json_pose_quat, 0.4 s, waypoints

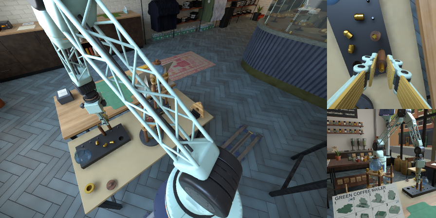R 744 185 905, 0 0 -100, 92 -39 0, 23. Base. Camera 43 163 1661, 53 -40 -75, -60 -80 0
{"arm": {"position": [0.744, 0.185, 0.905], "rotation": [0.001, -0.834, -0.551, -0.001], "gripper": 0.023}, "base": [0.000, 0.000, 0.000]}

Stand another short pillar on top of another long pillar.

{"arm": {"position": [0.676, 0.098, 1.018], "rotation": [0.002, -0.834, -0.551, 0.001], "gripper": 0.000}}
